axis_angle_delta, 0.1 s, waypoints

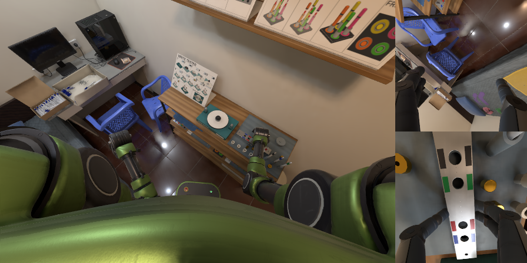R 519 -387 31, -2 2 -100, -82 57 2, 42, tips 0 -29 144, 12 30 147, -12 30 146. L 327 461 215, 42 39 -82, -90 5 -44, 126, tips 0 75 145, 12 -74 147, -12 -74 147. Base. Camera 95 5 981, 44 4 -90, 8 -100 0

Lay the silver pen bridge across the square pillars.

right position: 0.0 0.1 0.7; rotation: -0.46 -0.42 0.78 0.7; gripper: 2.7; thumb: 0.0 2.2 -0.7; index: 0.0 -1.8 -0.5; middle: 0.0 -1.8 -0.5
left position: 0.0 0.1 0.0; rotation: -0.23 -0.31 -0.92 0.6; index: 0.0 0.0 0.0; middle: 0.0 0.0 0.0
base: 0.0 0.0 0.0
